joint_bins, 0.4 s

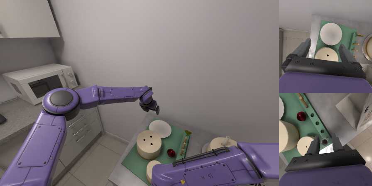R joints 117 12 59 128 52 97 121, 369 -70 146, 40 -31 -86, -61 -79 0, 40. L joints 121 25 55 81 86 60 24, 669 118 274, 49 -10 -87, -20 -98 0, 94. Torso joints 759. Base. Camera 136 28 720, 82 27 -50, 31 -95 0

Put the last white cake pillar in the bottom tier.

128 128 128 128 128 128 128 1 128 128 128 128 128 128 128 255 128 128 128 128
